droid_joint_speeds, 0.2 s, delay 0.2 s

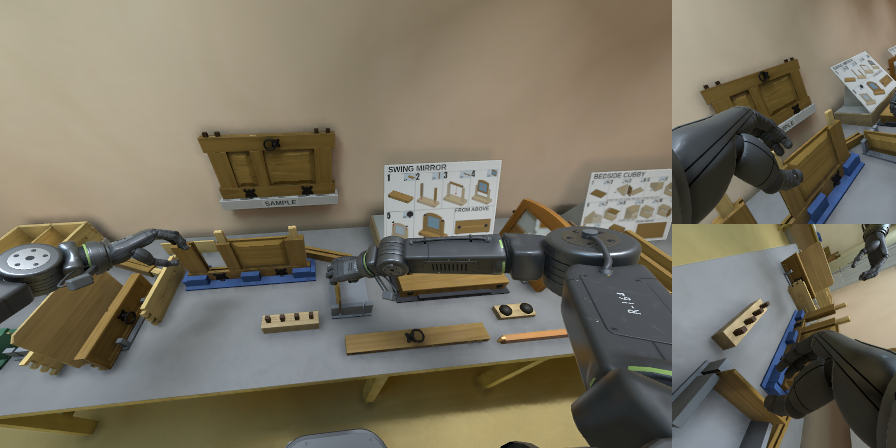R joints 78 44 -106 108 65 -26 -20, 485 -58 164, 35 2 -94, 5 100 4, 30, tips 13 18 105, 18 61 106, 3 61 105, -11 61 102, -23 63 92. L joints 17 82 -28 100 141 -35 -45, 502 331 304, 17 -55 -82, -83 38 -42, 26, tips 13 -20 105, 18 -59 106, 3 -58 106, -10 -59 102, -23 -61 92. Torso joints 789. Base. Head -5 43. Camera 136 -6 714, 73 -7 -68, -9 -100 0

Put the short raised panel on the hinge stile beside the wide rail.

[-0.04, -0.04, -0.03, -0.09, -0.01, 0.06, -0.03, 0.63, 0.000, 0.000, 0.000, 0.000, 0.000, 0.000, 0.000, 0.000, 0.000, 0.000, 0.000, 0.000, 0.000, 0.000, 0.000, 0.00, 0.00, 0.00, 0.00, 0.01, 0.00, -0.01, 0.67, 0.000, 0.000, 0.000, 0.000, 0.000, 0.000, 0.000, 0.000, 0.000, 0.000, 0.000, 0.000, 0.000, 0.000, 0.000, 0.000, 0.000, 0.000, 0.00, 0.00, 0.00]
